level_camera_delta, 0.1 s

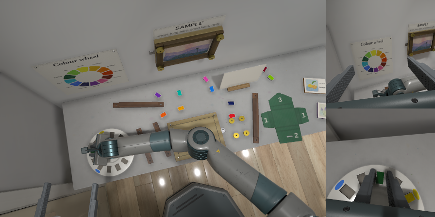R -332 1165 86, -52 85 3, 5 0 100, 27. L -262 730 -49, 2 21 98, 100 -6 -1, 128. Base. Camera 2000, 0 97 24, 100 0 0

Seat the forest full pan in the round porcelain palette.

R500500500500500500506 L500500500500500500500 B500500500
